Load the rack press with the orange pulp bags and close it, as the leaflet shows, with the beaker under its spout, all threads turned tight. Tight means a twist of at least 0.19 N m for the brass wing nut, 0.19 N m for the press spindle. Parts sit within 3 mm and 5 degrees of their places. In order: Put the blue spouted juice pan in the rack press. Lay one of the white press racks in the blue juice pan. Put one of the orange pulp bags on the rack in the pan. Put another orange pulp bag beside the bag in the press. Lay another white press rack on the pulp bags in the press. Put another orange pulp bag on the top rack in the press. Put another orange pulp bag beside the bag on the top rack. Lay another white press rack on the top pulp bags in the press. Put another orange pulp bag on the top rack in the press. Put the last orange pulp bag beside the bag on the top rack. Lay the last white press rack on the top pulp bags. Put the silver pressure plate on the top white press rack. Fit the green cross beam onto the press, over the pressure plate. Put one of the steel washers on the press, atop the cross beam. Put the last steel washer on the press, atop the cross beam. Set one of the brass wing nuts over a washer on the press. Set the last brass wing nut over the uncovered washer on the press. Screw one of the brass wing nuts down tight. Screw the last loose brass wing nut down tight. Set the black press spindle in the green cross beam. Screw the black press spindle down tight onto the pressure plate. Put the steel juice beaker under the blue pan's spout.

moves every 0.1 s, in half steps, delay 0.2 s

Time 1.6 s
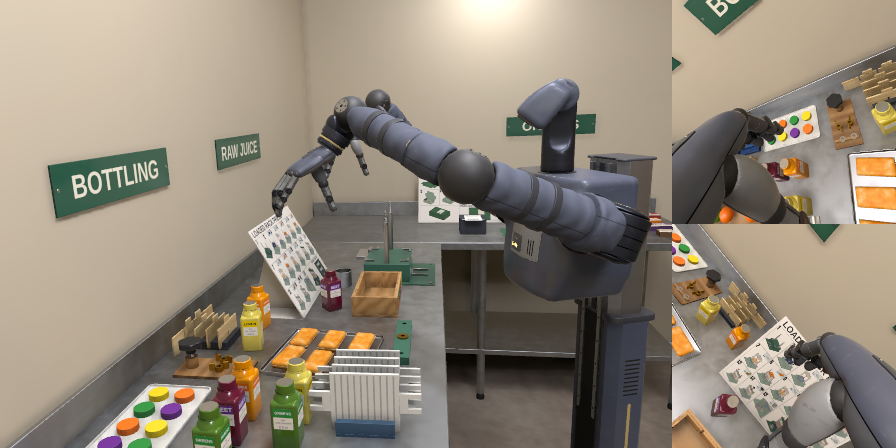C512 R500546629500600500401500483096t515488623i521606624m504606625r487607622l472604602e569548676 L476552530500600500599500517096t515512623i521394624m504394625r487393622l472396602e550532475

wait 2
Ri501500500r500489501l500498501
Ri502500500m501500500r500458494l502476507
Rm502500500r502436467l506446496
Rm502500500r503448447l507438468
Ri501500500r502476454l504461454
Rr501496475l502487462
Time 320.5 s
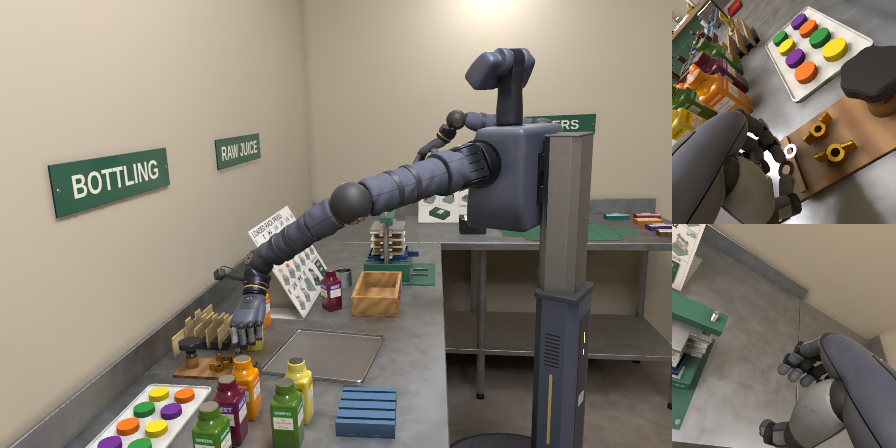C512 R579564751500600500410500543052t515513624i521580625m504580625r487581622l473583609e681528737 L434636540499600495518506598006t518469607i518439609m506456568r490459560l478460555e502550535

L542412534
L547426558
L548442577499502498500t500498499m500500499
L548458590499504498500t500497498i501505497l501499499e488488511
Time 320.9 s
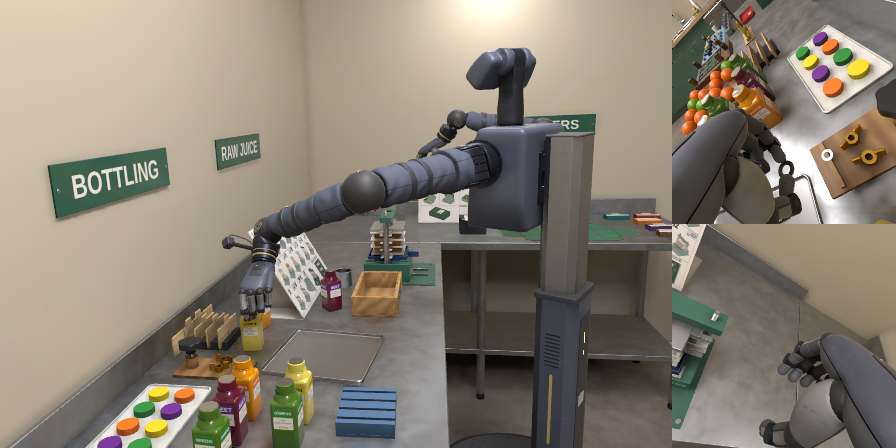C512 R580563751500600500410500543052t515513624i521580625m504580625r487581622l473583609e681528737 L443617546498600495518505598006t518469607i518439609m506456568r490459560l478460555e508544526

L550470597500516500500m500500498r500499499
L549478599501530502500r500499498l500499498
L550484597503542503500m500500498
L550486597503552503500
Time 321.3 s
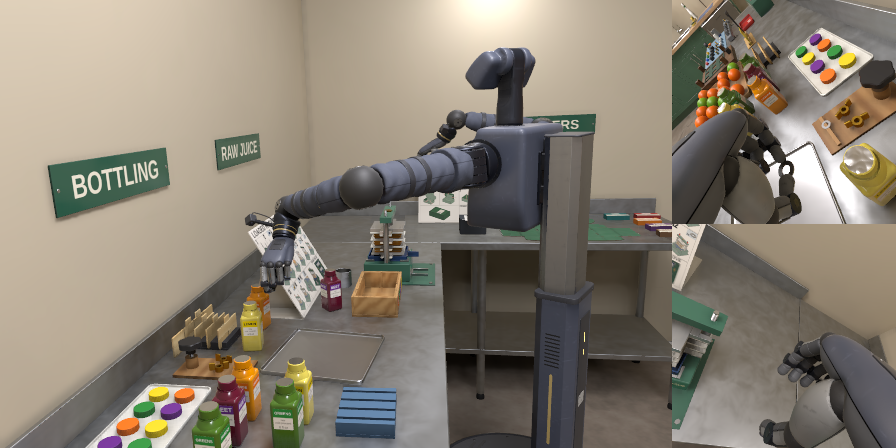C512 R580564751500600500410500543052t515513624i521580625m504580625r487581622l473583609e681528737 L452610563497600494526506596006t518469607i518439608m507456566r490458559l479459554e507543528

L547490598504554501500
L547492600506554502500t500498498i501504498
L547494600506554502500m500500501r500500501l501500501
L547494598506554502500m500500502
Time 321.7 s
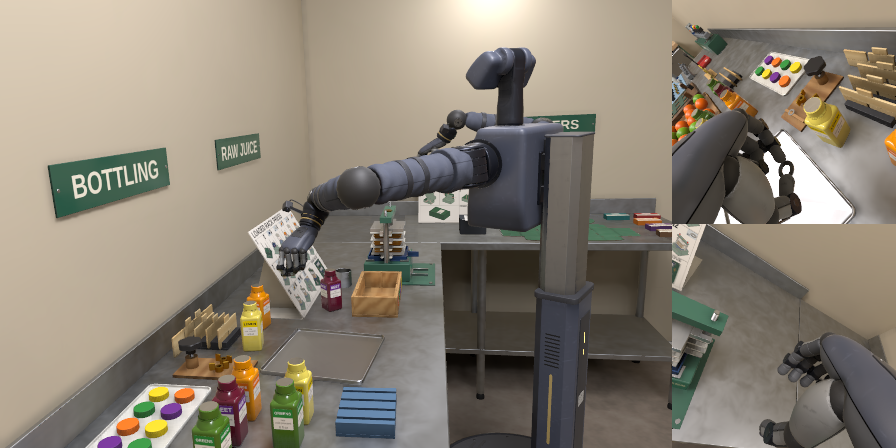C512 R580564751500600500410500543052t515513624i521580625m504580625r487581622l473583609e681528737 L462607584494600498559505580006t518469607i518439608m507456565r490458558l478459553e505543530

L546492596506554502500t499499499r500501502e482500530
L548490596506554502500m500500502l500501501e480494532
L549486594506554502500
L551484593506554500500
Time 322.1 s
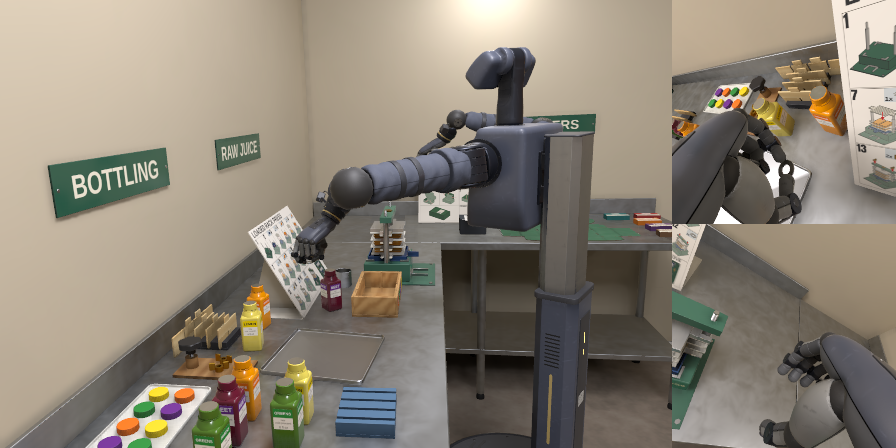C512 R580564751500600500410500543052t515513624i521580625m504580625r487581622l473583609e681528737 L473606606493600505586504550006t517469607i518439608m507456567r490458559l479459554e502544536

L551478593506554500500
L552474589506554500500
L555470588507556498500
L555468586507556498500e487486536
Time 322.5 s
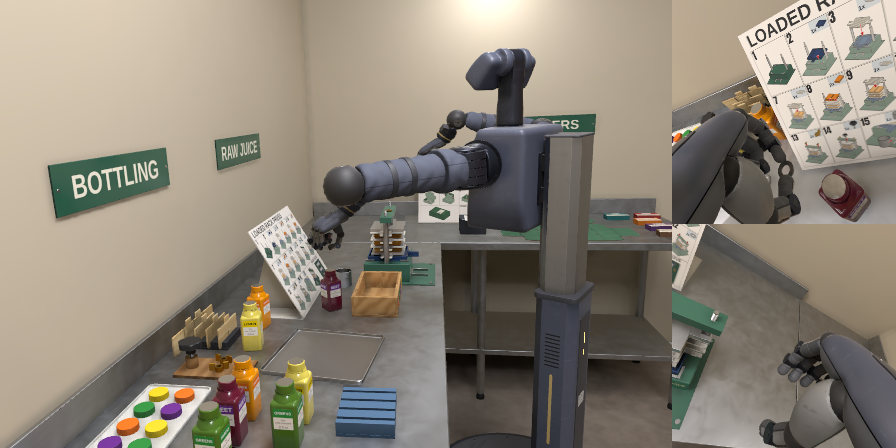C512 R580564751500600500410500543052t515513624i521580625m504580625r487581622l473583609e681529737 L485601628496599512600503507006t517469607i518439608m506456568r490459560l478460554e497543546

L558468585505556497500
L558470585505554497500
L559472587506554495500t501498498
L559474587506554495500t501497498e486488552
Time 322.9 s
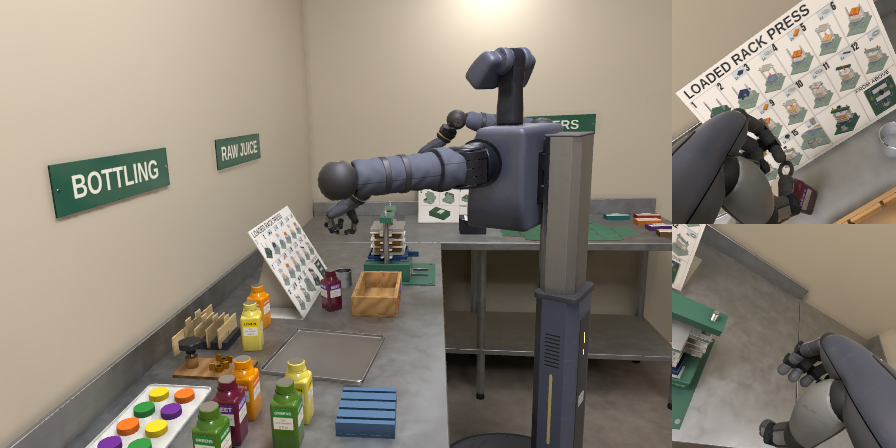C512 R580564751500600500410500543052t515513624i521580625m504580625r487581622l473583609e681528737 L498594647504599515594502466006t517469607i518439608m506456568r490459560l478460554e493541554

L559478587506552495500m500500499r500499499l500499499e486488559
L561480590505552497500i500505498m500500498e488492565
Re498498499 L561484590504552495500r500499498e492494569
L561486590504552495500i501505498m500500498l501500499e495494572
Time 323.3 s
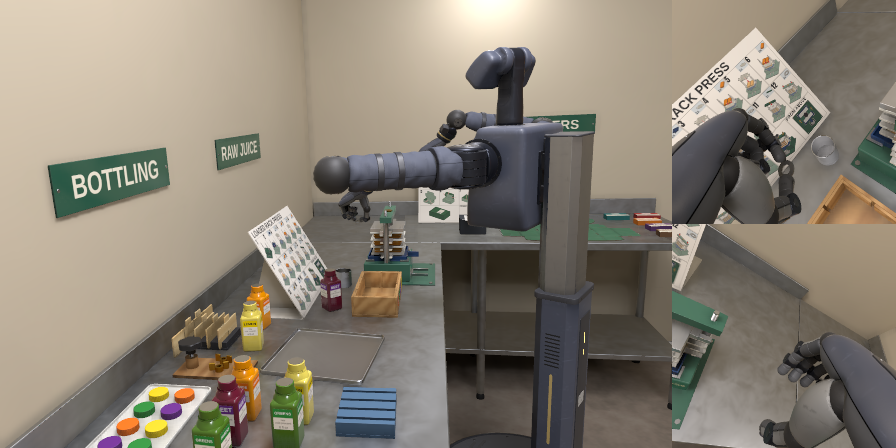C512 R580564751500600500410500543052t515513624i521580625m504580625r487581622l473583609e681528737 L510590664512598515577501436006t517469607i518439608m507456567r490458559l478460554e491539564

L561488590504554495500e499498577
Re498496499 L560488591502554494500e502496582
L547492571502540494500
L523496534502518499500
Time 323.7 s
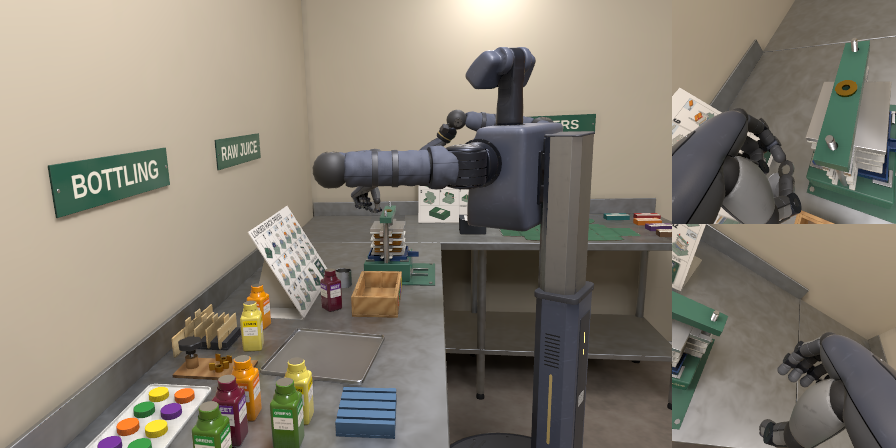C512 R580564751500600500410500543052t515513624i521580625m504580625r487581622l473583609e681527737 L525586685521597509541500409006t517469607i518439608m507456565r490458558l479459553e490538585

L505498506502504499500
L499500496t500498498i501504498
Lm500500501r499500501l500500501
L502504499m500500502
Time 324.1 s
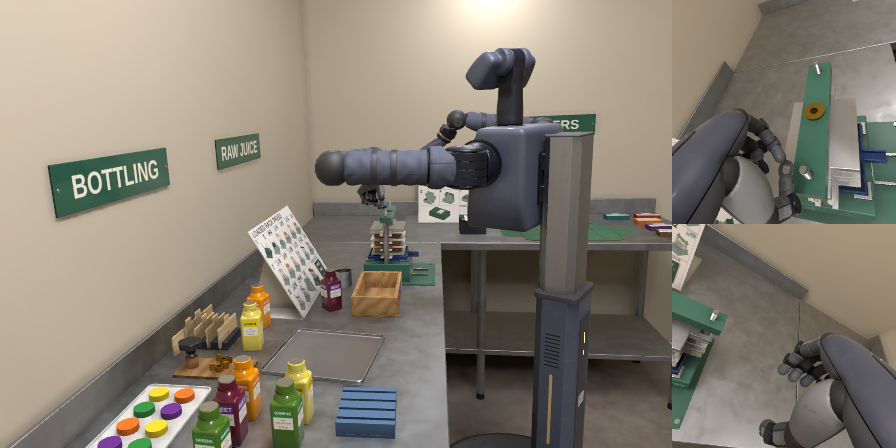C512 R580564751500600500410500543052t515513624i521580625m504580625r487581622l473583609e681527737 L528586690523597509533500406006t517469607i518439608m507456565r490458558l479459553e491538589

L512508502i500504499r500501502l500500502
L518510503m500500502
L516510503
L510508501
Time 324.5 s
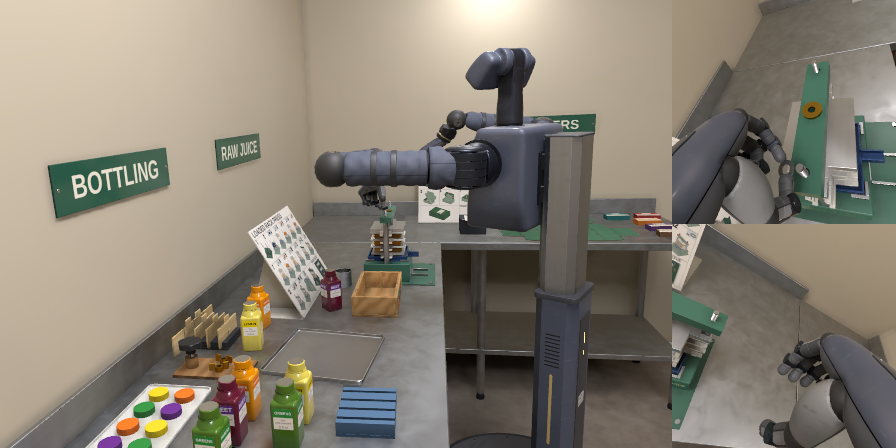C512 R580564751500600500410500543052t515513624i521580625m504580625r487581622l473583609e681527737 L530587690523597509534500406006t517468606i518439609m507456567r490459560l478459554e491539590

L506504500
L504502501499500502500
L503502503498500506500
L503502503496500511500
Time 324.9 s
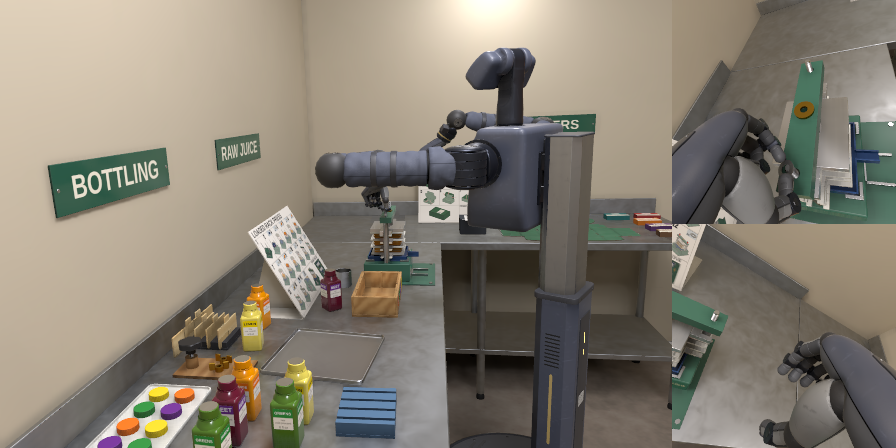C512 R580564751500600500410500543052t515513624i521580625m504580625r487581622l473583609e681527737 L532588690523597509534500406006t517468606i518439609m507456568r490459560l478459555e491539591

L504500499493500515500i501505497
L504500499493500517500
L503500503495500517500
L503502503495502517500
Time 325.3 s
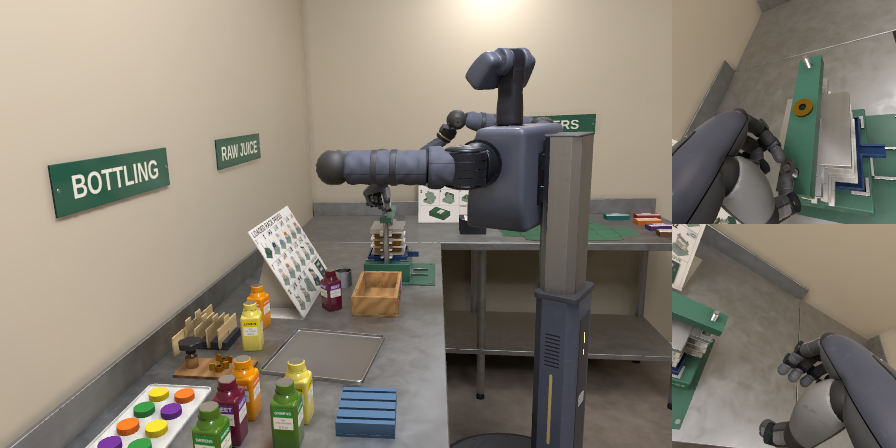C512 R580564751500600500410500543052t515513624i521580625m504580625r487581622l473583609e681527737 L532589690513599505534500406005t517468606i518439609m507456568r490459560l478459555e492537595

L504502501492502519500
L502502501493500515500t500498499
hold
hold
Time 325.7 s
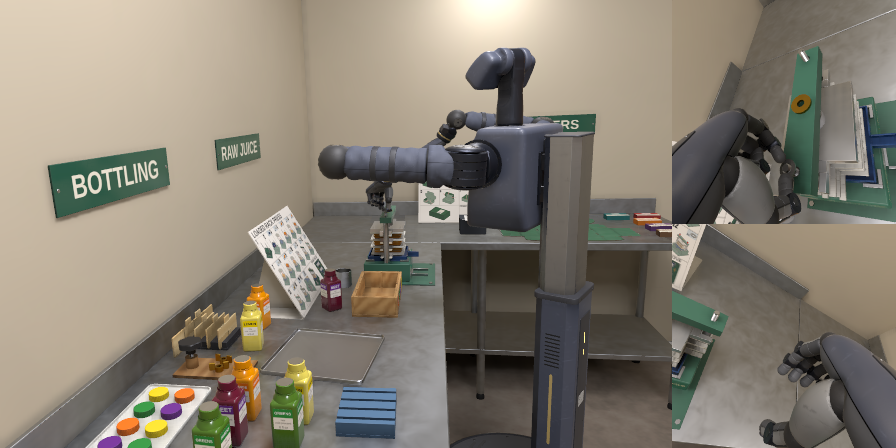C512 R580564751500600500410500543052t515513624i521580625m504580625r487581622l473583609e681527737 L532589690502600501533500406005t517468606i518440609m507456568r490459560l478459555e493535599

hold
L501508498
L501518498
L500520500e501502502
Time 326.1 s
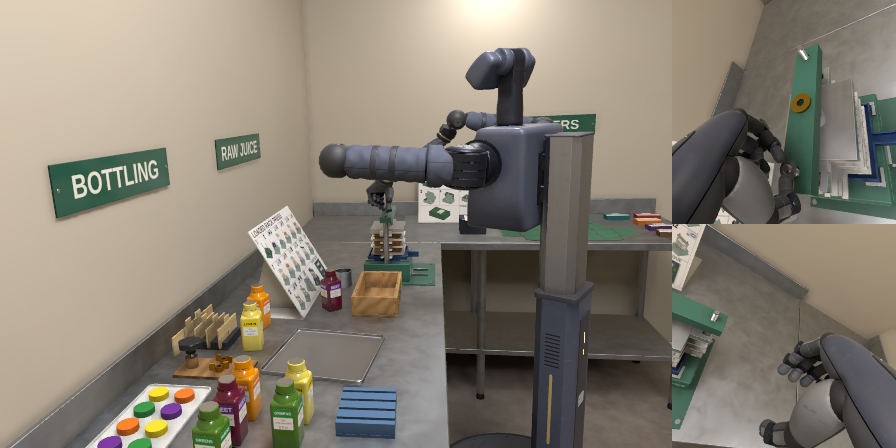C512 R580564751500600500410500543052t515513624i521580625m504580625r487581622l473583609e681527737 L532590690500600500533500406005t517468607i518440608m507456568r490459560l478459555e494535600

L500514500e501500502
L500506500
hold
hold
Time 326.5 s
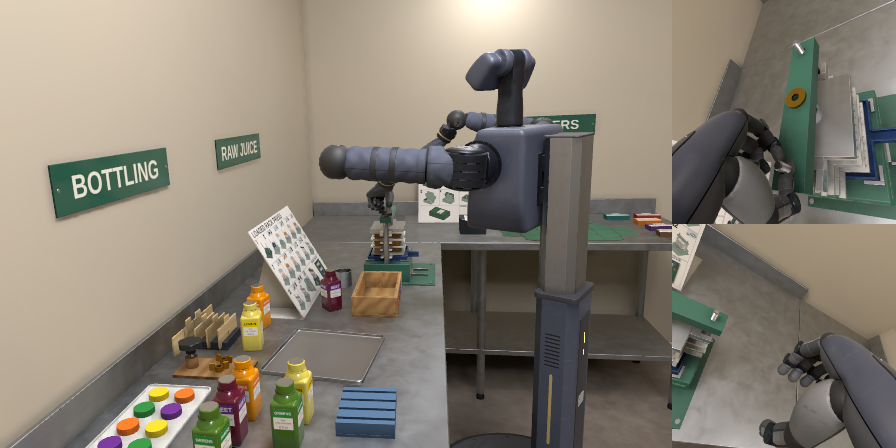C512 R580564751500600500410500543052t515513624i521580625m504580625r487581622l473583609e681528737 L532593690501600500533500406005t517468607i518440608m507456568r490459560l478459555e494535601

hold
hold
Li501503499
Lt500499500i500501500
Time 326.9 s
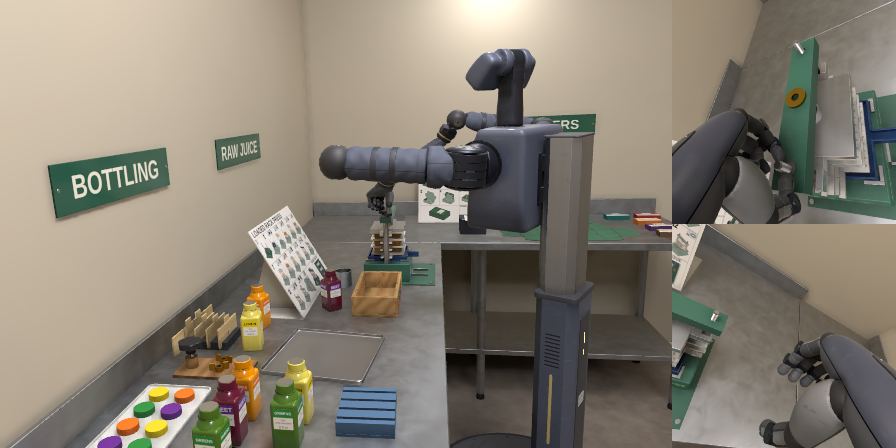C512 R580564751500600500410500543052t515513624i521580625m504580625r487581622l473583609e681528737 L532593690501600500533500406005t517468607i518440608m507456568r490459560l478459555e494535601

Lt500501500i500499500
Lt500503501i499498500
Lt500504500i500496500
Li499495500
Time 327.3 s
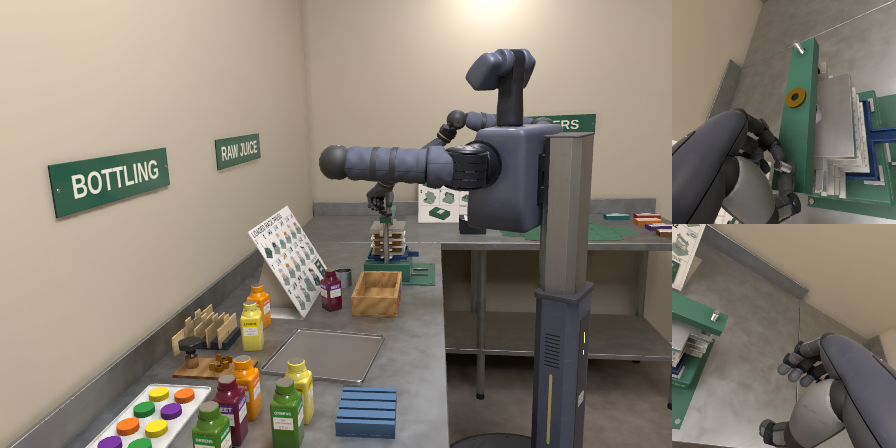C512 R580564751500600500410500543052t515513624i521580625m504580625r487581622l473583609e681528737 L532593690501600500533500406006t517469607i518439608m507456568r490459560l478459555e494536601

hold
hold
L500496500i500498501
L500468500
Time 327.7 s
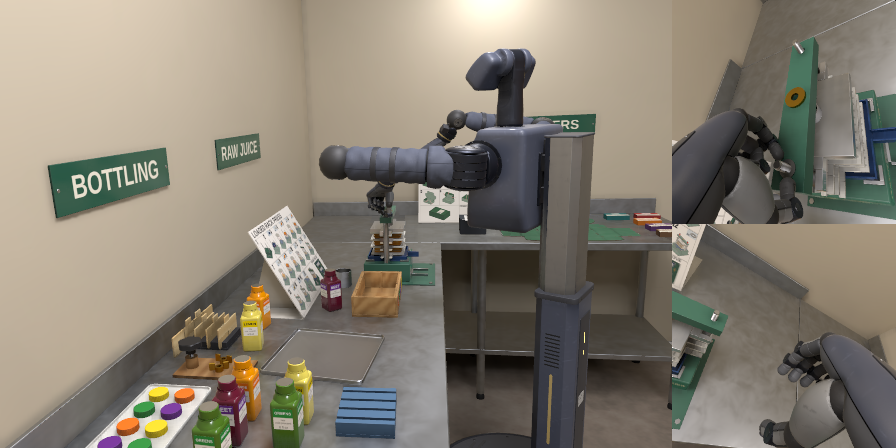C512 R580564751500600500410500543052t515513624i521580625m504580625r487581622l473583609e681528737 L532593690501600500533500406012t517472607i517435608m507456568r490459560l478459555e494536601

L495442494500496500500m500500501r500500501l500500501
L476442470502480501500i500500499m500500504r500501503l500501502
L453460442500462500500m500500505r500502503l501502503
L437480424500452500500m500500505r500501503l501502503e490484438
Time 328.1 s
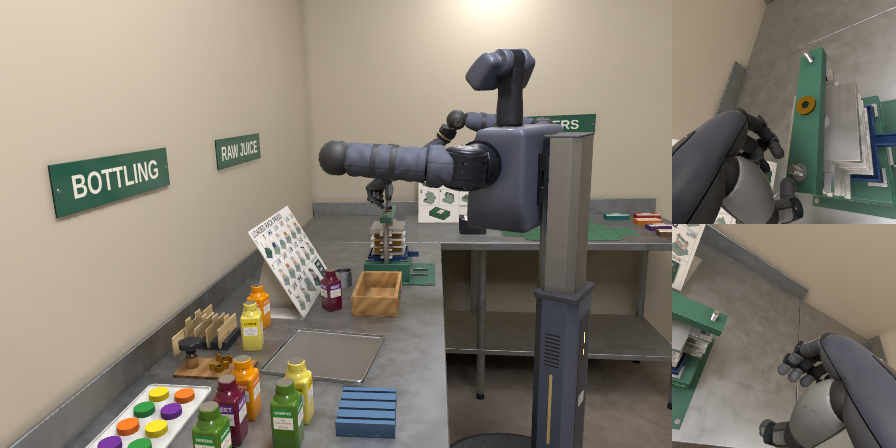C512 R580564751500600500410500543052t515513624i521580625m504580625r487581622l473583609e681528737 L531585689500600500536500407012t517472607i518434609m507456568r490459561l478459555e494532600

L433496417500450500500r500500502e491488433
L432506414500448500500r500500502l500500502e494496431
L433510417498448499500r500500502
L435512418498450501500
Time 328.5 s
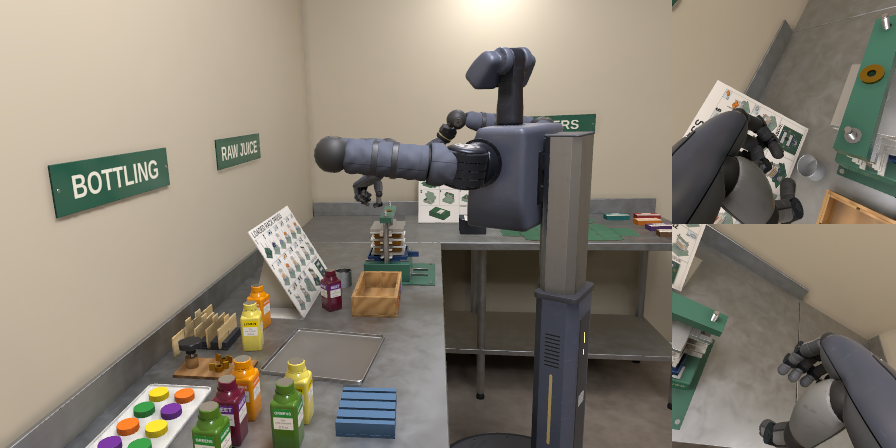C512 R580564751500600500410500543052t515513624i521580625m504580625r487581622l473583609e681527737 L516582671500600501570501428012t517472607i518434608m507456574r490460564l479461559e491529583

L436516416498450501500
L436518416498448499500m500500501
L438518416498450499500e505508435
L438520414500450500500e512506441
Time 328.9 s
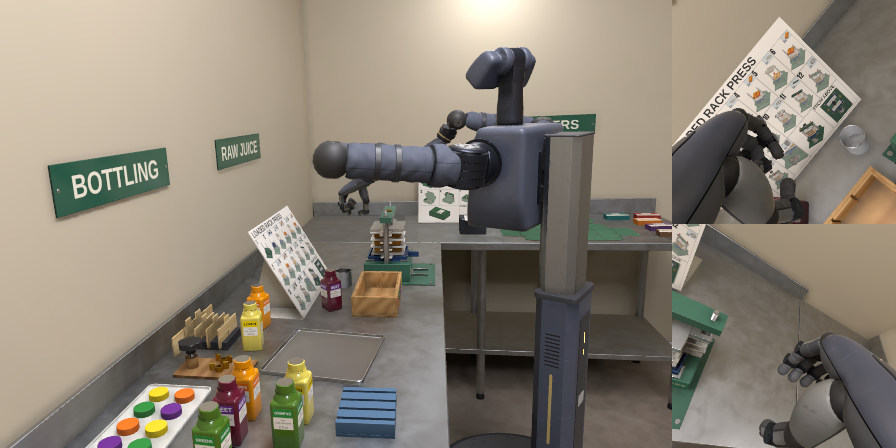C512 R580564751500600500410500543052t515513624i521580625m504580625r487581622l473583609e681527737 L504584655500600501589500455012t517472607i518434608m507456574r490460566l479461559e491531572

L440520415499450502500
L442522415498450501500
L442524415498450499500
L443526414498448499500
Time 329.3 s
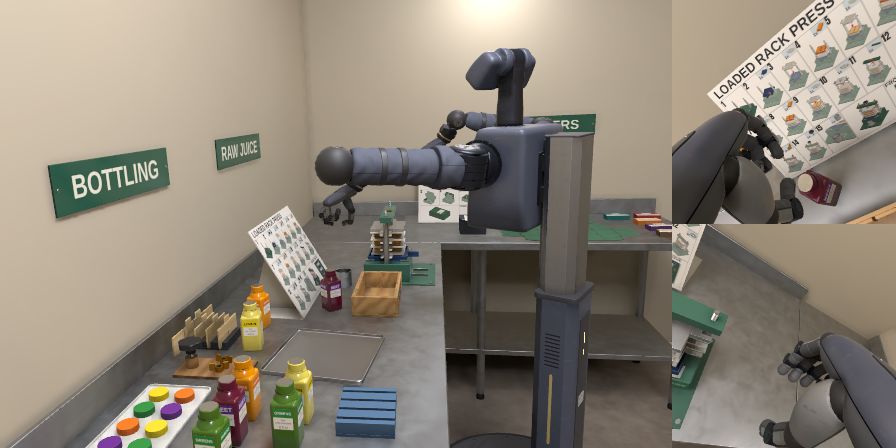C512 R580564751500600500410500543052t515513624i521580625m504580625r487581622l473583609e681528737 L489589635500600501600500496012t517472607i518434608m507456574r490460566l479461560e493534555

L443526412500448500500e519506451
L445526412500448500500
L448524411500450500500
L450524410498450499500
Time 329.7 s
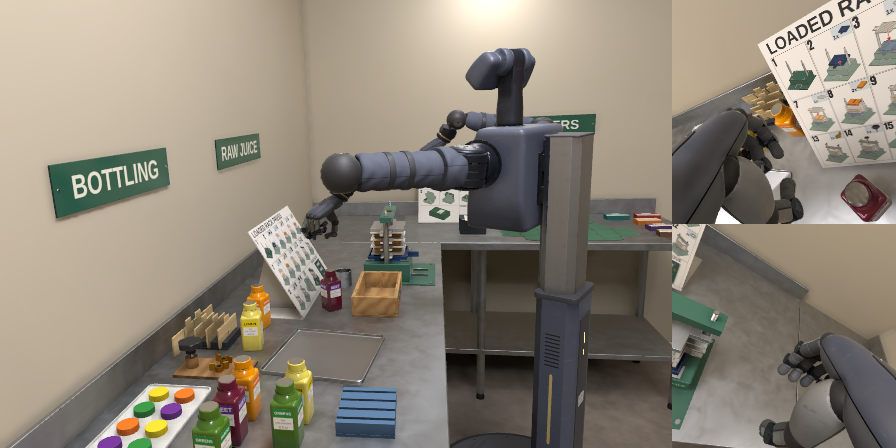C512 R580564751500600500410500543052t515513624i521580625m504580625r487581622l473583609e681528737 L478594618500600501596499529012t517472607i518434608m507456574r490460566l479461560e496537546

L450522410498450501500
L451520408498448501500
L453518406500448500500
L456516405500448500500
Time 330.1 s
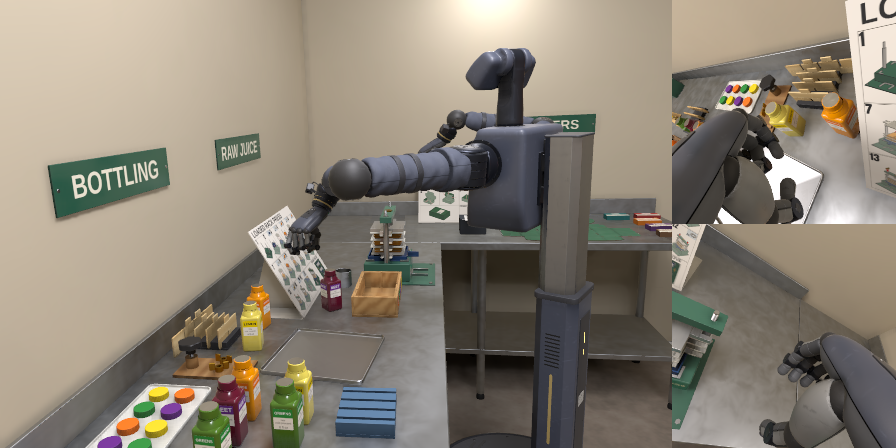C512 R580564751500600500410500543052t515513624i521580625m504580625r487581622l473583609e681528737 L466600596500600500575500567012t517472607i518434608m507456574r490460566l479461560e502540535

L456514405498448499500
L456512405498450499500e512498481
L454514404499450502500e512498483
L455518407499456502500e510502488
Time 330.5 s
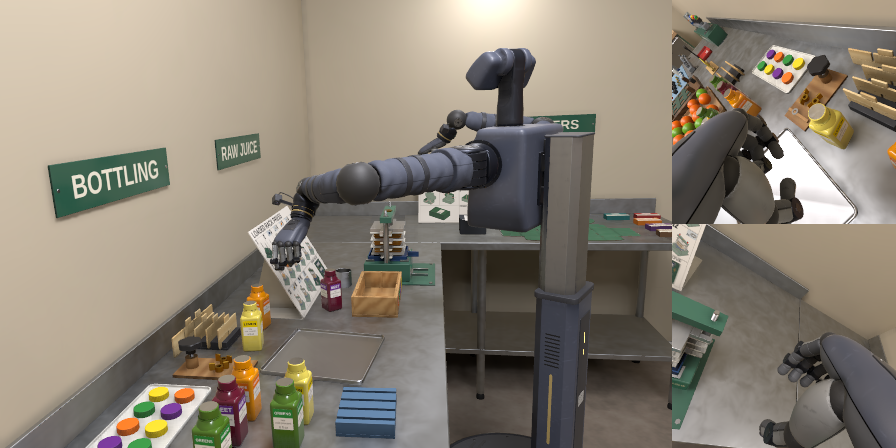C512 R580563751500600500410500543052t515513624i521580625m504580625r487581622l473583609e681527737 L456603576501600500544500590012t517472607i518434608m507456574r490460566l479461560e506540529

L455522407500464500500e506502487
L454532411500478500500
L455542415500490500500
L457556422
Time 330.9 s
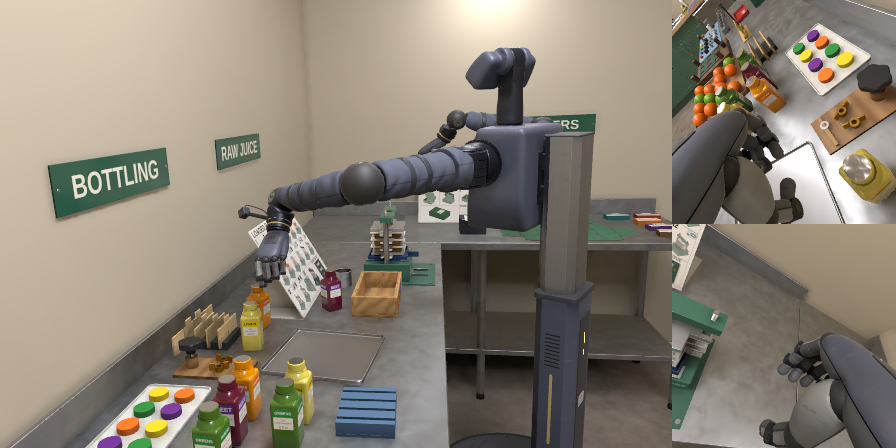C512 R580564751500600500410500543052t515513624i521580625m504580625r487581622l473583609e681527737 L446608556501600501519499598012t517472607i518434608m507456574r490460566l479461560e508541527

L461566430
L464578441
L468584448
L472592456
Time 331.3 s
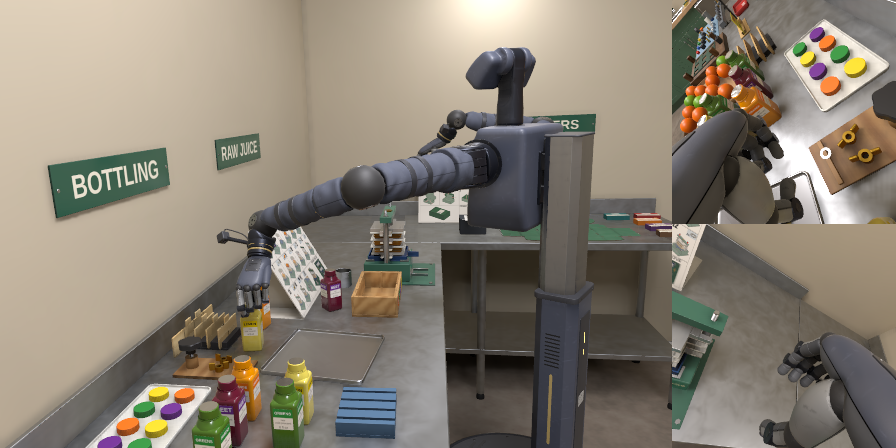C512 R580564751500600500410500543052t515513624i521580625m504580625r487581622l473583609e681527737 L437622540501600501517499599012t517472607i518434608m507456574r490460566l479461560e507543528

L475590465
L485556481499502502500
L495520494
hold
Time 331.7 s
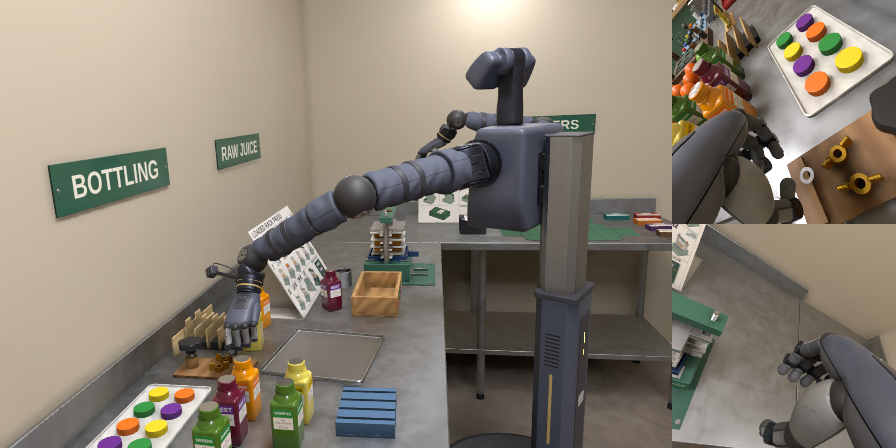C512 R579564751500600500410500543052t515513624i521580625m504580625r487581622l473583609e681527737 L432639532501600500518499598012t517472607i518434608m507456574r490460566l479461560e503549535

hold
hold
hold
L499522504
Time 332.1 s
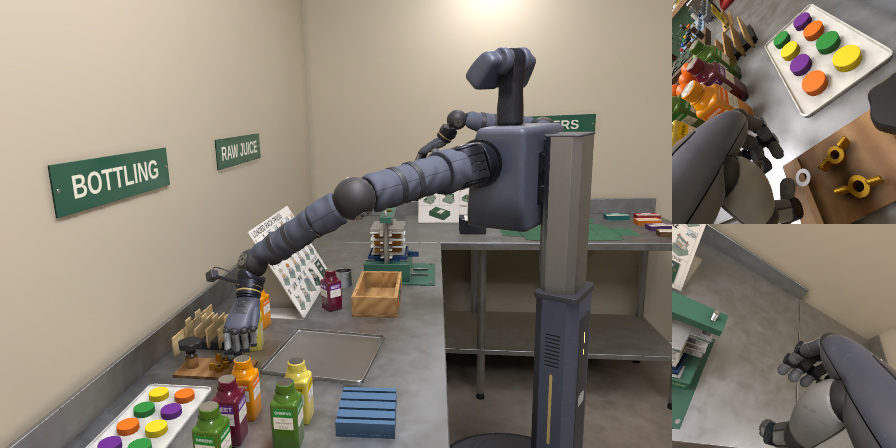C512 R580564751500600500410500543052t515513624i521580625m504580625r487581622l473583609e681527737 L432639532500600500518500598012t517472607i518434608m507456574r490460566l479461560e503549535

L500540506e486516525
L500544506498500499500e487516529
L499534504
L500520500
